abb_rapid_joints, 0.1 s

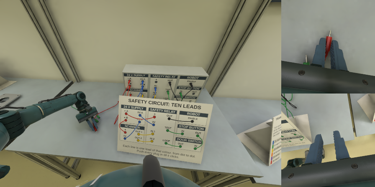R joints 96 102 -67 128 96 -91 27, 337 -417 361, 42 0 -91, 1 -100 1, 22. L joints 60 47 -83 57 109 -88 -131, 435 320 16, -41 -41 -82, -70 72 -1, 11. Torso joints 498. Base. Head 5 40. Camera 114 7 585, 76 6 -64, 8 -100 0
T_ROB_R: MoveAbsJ [96.1,102.1,-66.9,128.5,95.9,-91.2,26.5], vmax, fine, tool0;
T_ROB_R: g_MoveTo 22.3;
T_ROB_L: MoveAbsJ [59.9,46.5,-83.1,57.4,109.1,-87.6,-131.0], vmax, fine, tool0;
T_ROB_L: g_MoveTo 11.3;
Set_torso [497.6];
Set_base [0.0,0.0,0.0];
Set_head [4.9,40.1];

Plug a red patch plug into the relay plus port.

T_ROB_L: g_MoveTo 0.0;
Set_base [0.3,0.0,0.0];
